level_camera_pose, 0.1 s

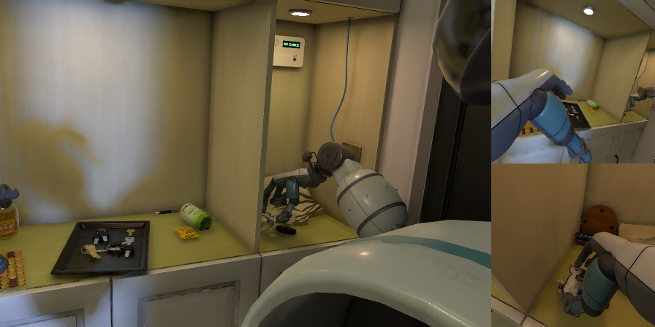R 102 410 1147, -39 89 -22, -52 -1 86, 40, tips 23 17 147, 22 101 148, 9 55 79. L -363 258 595, 63 55 54, 35 42 -84, 119, tips 21 14 152, 30 -130 154, 6 -130 154. Camera 1516, 1 22 97, 100 -6 0
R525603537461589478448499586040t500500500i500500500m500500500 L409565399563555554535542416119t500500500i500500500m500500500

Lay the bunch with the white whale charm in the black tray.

R526600537461589478448499586025t499507499i501490499
